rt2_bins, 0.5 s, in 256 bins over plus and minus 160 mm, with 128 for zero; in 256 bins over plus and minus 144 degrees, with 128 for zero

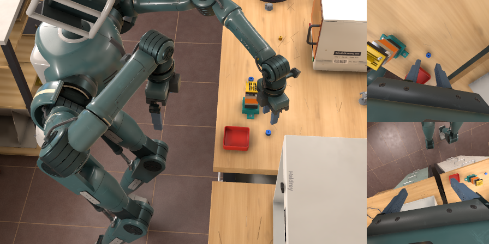R 320 -207 372, 0 0 -100, 0 100 0, 110. L 579 30 95, 1 0 -100, 58 -81 0, 37. Base. Camera 586 -1044 1448, -15 59 -79, 98 20 -4

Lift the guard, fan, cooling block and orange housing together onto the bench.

0 128 128 128 128 128 128 0 89 185 158 128 128 109 130 128 128 128
